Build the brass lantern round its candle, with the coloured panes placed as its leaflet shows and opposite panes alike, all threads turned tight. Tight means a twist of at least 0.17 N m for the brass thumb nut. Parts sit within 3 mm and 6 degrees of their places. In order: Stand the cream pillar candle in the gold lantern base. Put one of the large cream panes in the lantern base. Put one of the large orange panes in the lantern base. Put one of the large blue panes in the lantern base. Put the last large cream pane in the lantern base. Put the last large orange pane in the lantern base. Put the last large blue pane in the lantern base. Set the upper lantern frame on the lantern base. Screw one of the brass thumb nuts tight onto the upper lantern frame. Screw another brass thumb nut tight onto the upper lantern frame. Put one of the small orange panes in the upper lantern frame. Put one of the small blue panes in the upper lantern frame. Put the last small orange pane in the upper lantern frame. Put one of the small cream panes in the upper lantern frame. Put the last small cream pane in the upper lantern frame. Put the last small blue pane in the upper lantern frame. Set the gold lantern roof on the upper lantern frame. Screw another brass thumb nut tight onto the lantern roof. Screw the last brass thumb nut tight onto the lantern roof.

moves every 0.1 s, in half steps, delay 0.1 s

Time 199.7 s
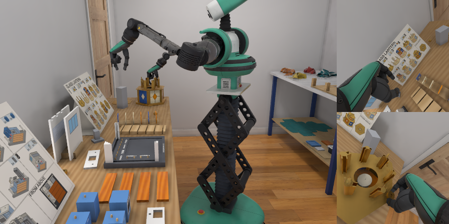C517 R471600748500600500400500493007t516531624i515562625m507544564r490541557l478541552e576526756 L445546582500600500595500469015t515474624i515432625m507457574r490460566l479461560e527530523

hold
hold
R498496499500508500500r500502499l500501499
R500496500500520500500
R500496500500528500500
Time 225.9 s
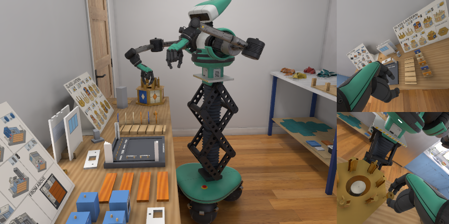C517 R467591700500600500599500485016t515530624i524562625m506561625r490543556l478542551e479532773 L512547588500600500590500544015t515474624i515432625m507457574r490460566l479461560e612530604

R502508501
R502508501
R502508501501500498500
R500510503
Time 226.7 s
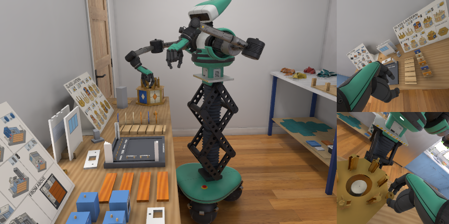C517 R467595700500600501599500485016t515530624i524562625m506561625r490543556l478542551e479535772 L512547588500600500590500544015t515474624i515432625m507457574r490460566l479461560e612530604

R499510502
R500508500
R500508500
R500510500
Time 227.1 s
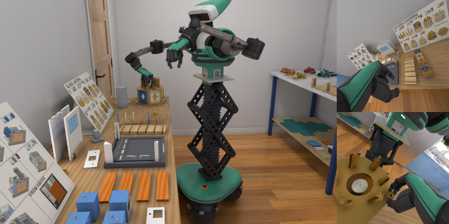C517 R467597700500600501599500485016t515530624i524562625m506561625r490543556l478542551e480536772 L512547588500600500590500544015t515474624i515432625m507457574r490460566l479461560e612530604

R500510500
R500506500
R500498500
hold
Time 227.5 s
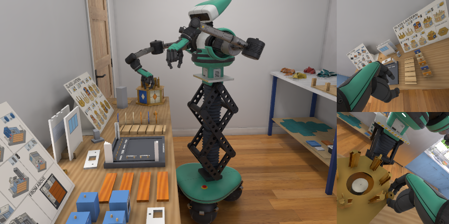C517 R467598701500600501599500485016t515530624i524562625m506561625r490543556l478542551e480536772 L512546589500600500590500544015t515474624i515432625m507457574r490460566l479461560e612530604

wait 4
R500500500t500507498i499497499m500497498
Rt500501500i500499500m500499500
R502502501t500499500i500501500m500501500
R502502501497500500500t500498500i500501500m500501500
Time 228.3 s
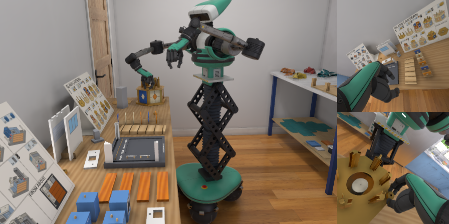C517 R467598701500600501599500485017t515530624i524562626m505562625r490543556l478542551e480536772 L512546589500600500590500544015t515474624i515432625m507457574r490460566l479461560e612530604

Rt500498500i500502500m500502500
R498502503t500498500i500503500m500503500
R484502521t500495500i500506500m500507500r500499502l500499502
R473500530t500497500r500499504l500499503
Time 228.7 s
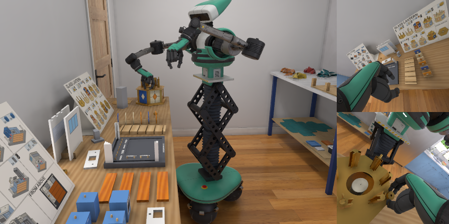C517 R467599701500600500599500485022t515527624i524565626m505564625r490543556l478542551e480537773 L512547588500600500590500544015t515474624i515432625m507457574r490460566l479461560e612530604

R474500495m501503500r500497505l501497504
R486500455r500499506l501499505
R521500451m501492499
R553500472i498494499m500495499r500501503l500500503e499494512
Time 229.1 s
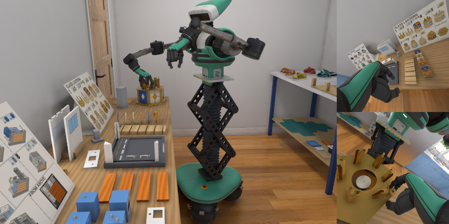C517 R464599700501600500599499485036t515524624i526575626m506574626r490540561l479539555e480538769 L512546589500600500590500544015t515474624i515432625m507457574r490460566l479461560e612530604

R547500520i499497499m500498499r500500502
R520498560r500500502l500500502
R477498558m500501500
R447500531t511508500i500501500
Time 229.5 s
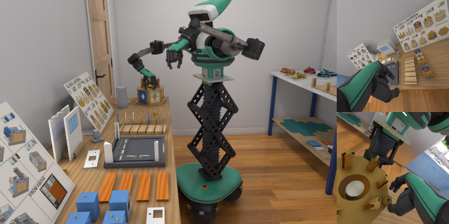C517 R471599701499600499599500485037t506517624i524569625m506569625r490540565l479539559e479537776 L512547588501600500590499544015t515474624i515432625m507457574r490460566l479461560e612530604

R451498479500500500500t504504500
R480500440t501501500
R520502443t499500500m499491499e503496460
R552500471i498494500m499493499e497492508
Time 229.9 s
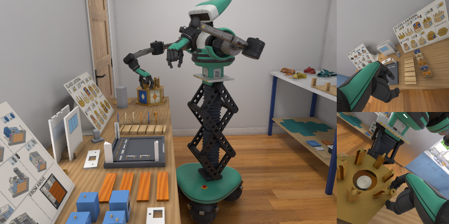C517 R464599700501600500599499486036t516524625i525575626m507575626r490541566l479540559e480538769 L512546589500600500590500544015t515474624i515432625m507457574r490460566l479461560e612530604

R548500523m500498500
R521498563i500499500m500501500
R477498560
R447500531t511507500
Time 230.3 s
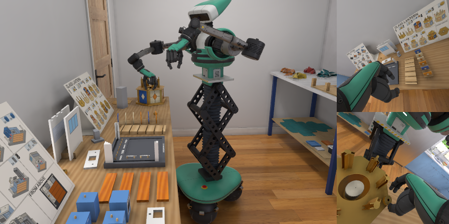C517 R471599701499600499599501486037t505517624i523569626m506569625r490541566l479540559e479537776 L512547588501600500590499544015t515474624i515432625m507457574r490460566l479461560e612530603

R451500476
R478500439t501501500
R520500443t499500500m499491498e504496461
R553500472m499493498e497492510
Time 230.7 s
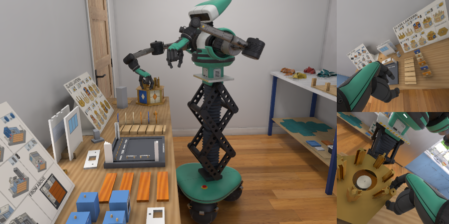C517 R464599700501600500599499486036t516524624i525575626m507575626r490541566l479540559e480538769 L512546589500600500590500544015t515474624i515432625m507457574r490460566l479461560e612530604

R548500526m500498500
R521500563m500501500
R477498558
R447500531t511508500m500501500
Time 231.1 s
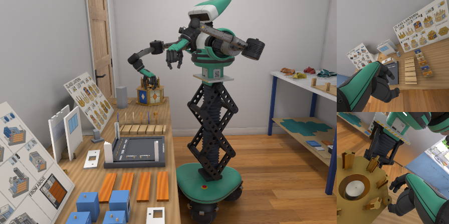C517 R471599701499600499599501485037t506517624i524570625m506569625r490541566l479540559e479537776 L512547588501600500590499544015t515474624i515432625m507457574r490460566l479461560e612530603

R452498477
R478500439t501501500
R520500443m499491498e502496457
R553500472e497492510
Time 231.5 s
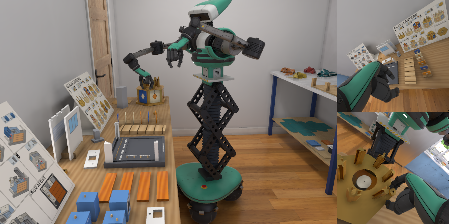C517 R464599700501600500599499486035t516524624i525575626m507574626r490541566l479540559e480538769 L512546589500600500590500544015t515474624i515432625m507457574r490460566l479461560e612530604

R548500526m500499500
R521500563
R476498559
R447500531t510508500
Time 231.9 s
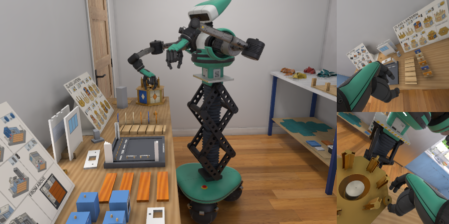C517 R471599701499600499599501485038t506517624i524570625m506569625r490541566l479540559e479537776 L512547588501600500590499544015t515474624i515432625m507457574r490460566l479461560e612530603

R452500477
R479502437t500501500e506498422
R519502442m499492498
R550500473m499494499
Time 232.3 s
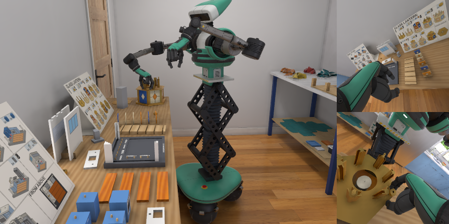C517 R464599700501600500599499486035t516524624i525575626m507574626r490541566l479540559e480537769 L512546589500600500590500544015t515474624i515432625m507457574r490460566l479461560e612530604

R548500526m500499500
R524498558
R493500540
R474500501t511508500m500501500
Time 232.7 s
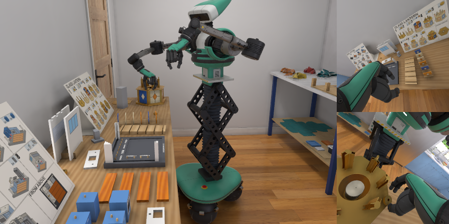C517 R471599701499600499599501485037t506517624i524570625m506569625r490541566l479540559e480537776 L512547588501600500590499544015t515474624i515432625m507457574r490460566l479461560e612530604

R478498483t507508499
Rt502502500
Rt499500500
hold
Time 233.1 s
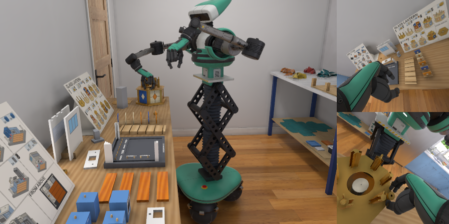C517 R468599701500600500599500485030t517525624i524570625m506570625r490541566l479540559e480538773 L512547588500600500590500544015t515474624i515432625m507457574r490460566l479461560e612530604

hold
hold
Rt500499500
R500500500
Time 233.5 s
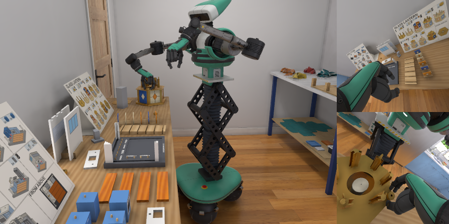C517 R467599701500600500599500485030t515524624i524570625m506570625r490541566l479540559e480538773 L512546589500600500590500544015t515474624i515432625m507457574r490460566l479461560e612530604

hold
hold
hold
R484498521e499492512
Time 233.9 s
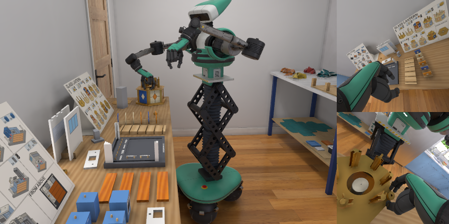C517 R467599701500600500599500485031t515524624i524570625m506570625r490541566l479540559e480538773 L512547588500600500590500544015t515474624i515432625m507457574r490460566l479461560e612530604

R472498531e498490513
R473498492
R486502452m500494499
R523502450m499489498
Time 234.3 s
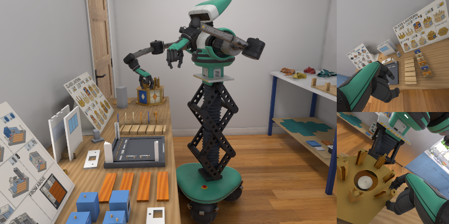C517 R464599702501600500599499486037t515524624i525573626m507577627r490541566l479540559e480537772 L512546589500600500590500544015t515474624i515432625m507457574r490460566l479461560e612530604

R552500474i498493499
R548500523m500499500e493494552
R520500560i500499500m500501500
R477500558t504503500i500501500m500502500
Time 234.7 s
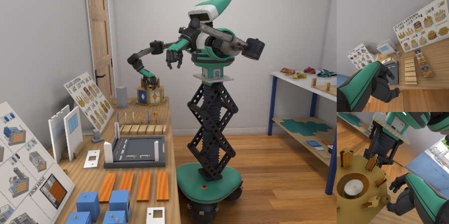C517 R471599699499600500599501485035t508519624i523569625m506568625r490541566l479540559e480537773 L512547588501600500590499544015t515474624i515432625m507457574r490460566l479461560e612530604

R448500529t509508500i500501500
R451498476t503504500
R478500439t500501500m500499500
R520502443m499491499e505496464
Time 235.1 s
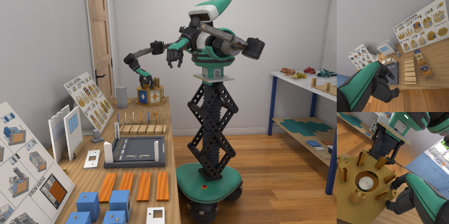C517 R464599702501600500599499486036t516524625i524572625m507578627r490541566l479540559e480537773 L512546589500600500590500544015t515474624i515432625m507457574r490460566l479461560e612530604

R552502471i499494500m500493499
R546500525m500498500
R522498564i500499500m500501500
R477498560m500501500
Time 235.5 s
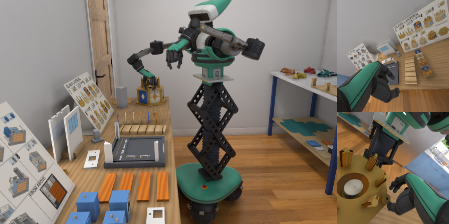C517 R471599699499600499599501486034t507520624i524570626m506569625r490541566l479540559e480537772 L512547588501600500590499544015t515474624i515432625m507457574r490460566l479461560e612530604

R447500531t511508500
R451500476t504504500e502496444
R479500437t501501500
R519500442t499500500m498492498
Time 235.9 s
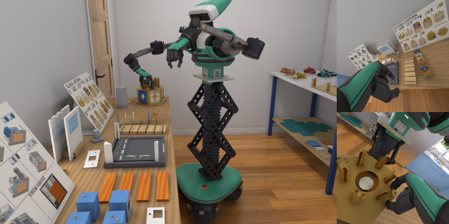C517 R464599702501600500599499486035t516524625i524572626m508578627r490541566l479540559e480537773 L512546589500600500590500544015t515474624i515432625m507457574r490460566l479461560e612530604

R550502473m499493498
R548502526m500499500
R521498563e495494571
R479498559e497492540
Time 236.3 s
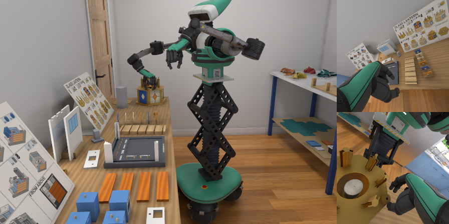C517 R471599699499600499599501486035t507520624i524570625m506569625r490541566l479540559e480537773 L512547588501600500590499544015t515474624i515432625m507457574r490460566l479461560e612530604

R448498529t510507500
R451498476
R478502439t501501500
R520502443t499500500m498491498
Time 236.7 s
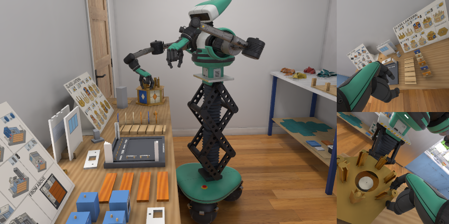C517 R464599702501600500599499486036t516524625i524572626m507578627r490541566l479540559e480537773 L512546589500600500590500544015t515474624i515432625m507457574r490460566l479461560e612530604

R552502474m499493498e498496513
R548500526m500499500
R521498563
R477498558
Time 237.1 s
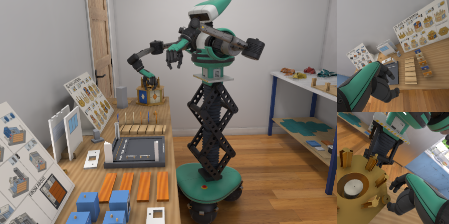C517 R471599699499600499599501486035t507519624i524570625m506569625r490541566l479540559e480537773 L512547588501600500590499544015t515474624i515432625m507457574r490460566l479461560e612530604

R448500529t510508500
R451500476
R478500439t501501500
R520500443e503496460
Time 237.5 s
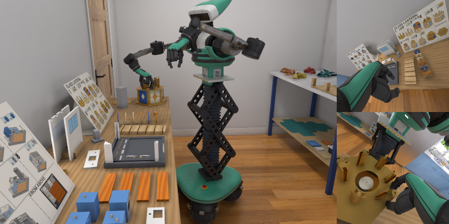C517 R464599702501600500599499486036t516524625i524572626m507578627r490541566l479540559e480538773 L512546589500600500590500544015t515474624i515432625m507457574r490460566l479461560e612530604

R552502474m499493498e497492510
R548502526m500499500
R521498563
R477498558m500501500
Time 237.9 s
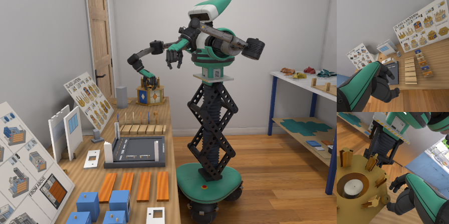C517 R471599699499600499599501486035t507519624i524570625m506569625r490541566l479540559e480537772 L512547588501600500590499544015t515474624i515432625m507457574r490460566l479461560e612530604

R448498529t510508500
R452498477t503504500
R478502439t500501500
R519502442m499491499e504498461
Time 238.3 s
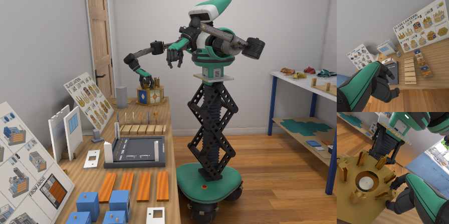C517 R464599702501600500599499486035t516524625i524571626m507578627r490541566l479540559e480537773 L512546589500600500590500544015t515474624i515432625m507457574r490460566l479461560e612530604

R548502469m499493499e498494506
R529500512m500499500
R492498537
R483498530
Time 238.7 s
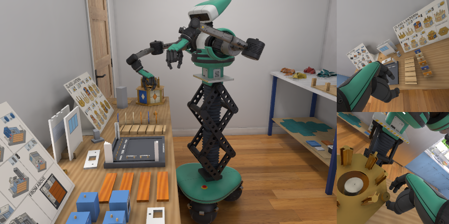C517 R469599698500600500599500485030t514524625i524570625m506569625r490541566l479540559e480537770 L512547588501600500590499544015t515474624i515432625m507457574r490460566l479461560e612530603

R493500512
hold
hold
hold
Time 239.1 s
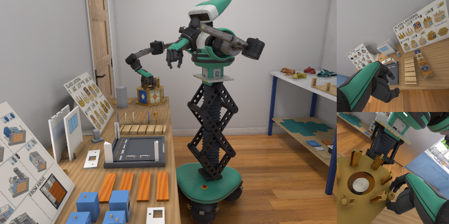C517 R467599701500600500599500485031t515524625i524570625m506570625r490541566l479540559e480537773 L512546589500600500590500544015t515474624i515432625m507457574r490460566l479461560e612530604

hold
R486500519
R472500527
R476500489
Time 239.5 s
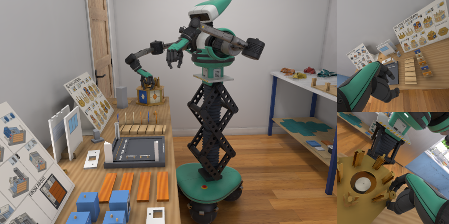C517 R466599703500600500599500485032t515524625i524570625m506573626r490541566l479540559e480537774 L512546588500600500590500544015t515474624i515432625m507457574r490460566l479461560e612530604

R487500450
R521500448m499490498e503496460
R553500472i498493499e498494509
R548500523m500499500e493496552
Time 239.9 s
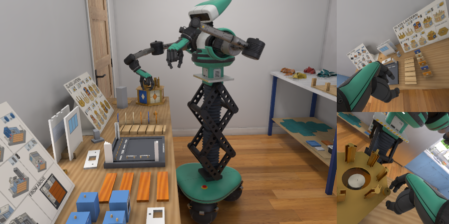C517 R467599696500600500599500486031t515524625i524571626m506569625r490541566l479540559e480537767 L512547588500600500590500544015t515474624i515432625m507457574r490460566l479461560e612530604

R522498561m500501500e495498571
R477500558i500501500e497498540
R446500529t511507500i500501500m500501500
R451500479
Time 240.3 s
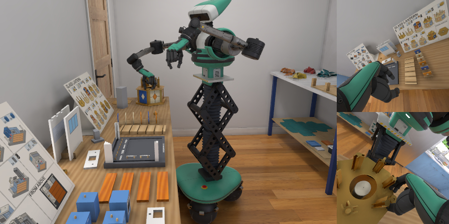C517 R467599705500600500599500485032t513522625i524570625m506569625r490541566l479540559e479536777 L512547589500600500590500544015t515474624i515432625m507457574r490460566l479461560e612530603

R480500440t501501499
R520500443m499491498
R552500471i499493499
R548500526m500499500e494494555
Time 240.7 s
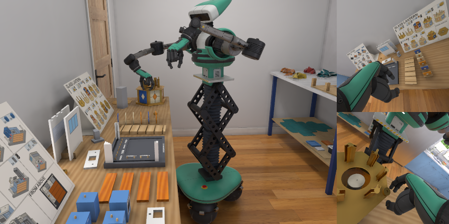C517 R467599696500600500599500486031t516524624i524571625m506570625r490541566l479540559e480538767 L512547588500600500590500544015t515474624i515432625m507457574r490460566l479461560e612530604

R521498563i500499500e495490571
R477498558m500501500
R447500531t511507501
R452500477t504504500
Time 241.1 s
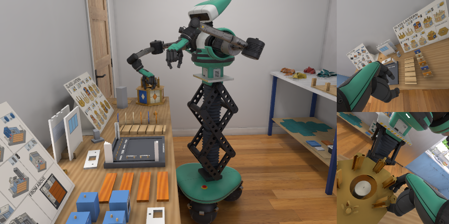C517 R467599705500600499599500485032t514522624i524569625m506570625r490541566l479540559e480537777 L512546589500600500590500544015t515474624i515432625m507457574r490460566l479461560e612530604

R478500439t500501500
R520500443t499500500m500491498
R552500471m500495499e499496512
R549500524m500499500e492492551
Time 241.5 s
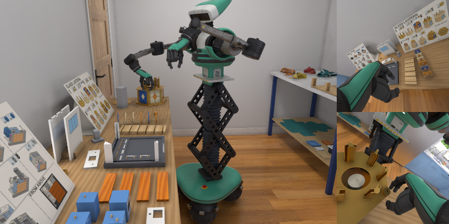C517 R467599695500600500599500486031t515524624i524571625m506570625r490541566l479540559e481538767 L512547588500600500590500544015t515474624i515432625m507457574r490460566l479461560e613530604

R523498560
R491498538
R470500503t513505501
R477492488t511508500
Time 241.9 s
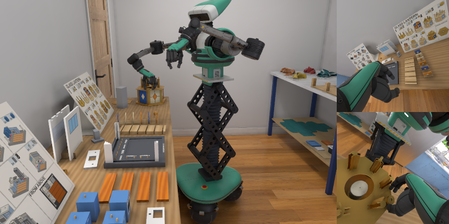C517 R469599702500600500599500486034t511520625i524570625m506569625r490541566l479540559e479537776 L512546589500600500590500544015t515474624i515432625m507457574r490460566l479461560e612530603

R492480491t503503500
R500474497t499501500
R500474500t498499500
R500484503
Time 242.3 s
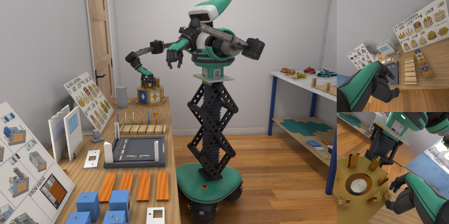C517 R467595700500600500599500485030t516525625i524570625m506569625r490541566l479540559e480536773 L512547588500600500590500544015t515474624i515432625m507457574r490460566l479461560e612530604

R500494503
hold
hold
hold
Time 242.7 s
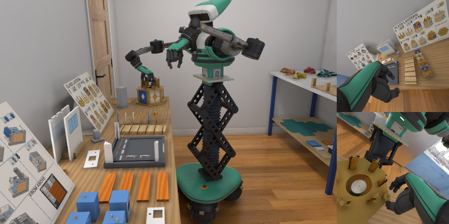C517 R467594700500600500599500485031t515524625i524570625m506569625r490541566l479540559e480535773 L512546589500600500590500544015t515474624i515432625m507457574r490460566l479461560e612530604

hold
R501500498
hold
hold
hold
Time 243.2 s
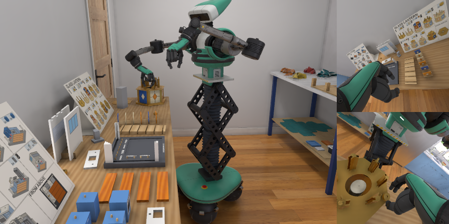C517 R467594700500600500599500485031t515524625i524570625m506569625r490541566l479540559e480535773 L512547588500600500590500544015t515474624i515432625m507457574r490460566l479461560e612530604

Rt500499500i500502501
Rt499492501i498511502m499493496
Rt499479502i496523502m499478478
Rt500473500i494528499m500477463
Rt501473497i495524496m500483458
Ri496514496m500496475
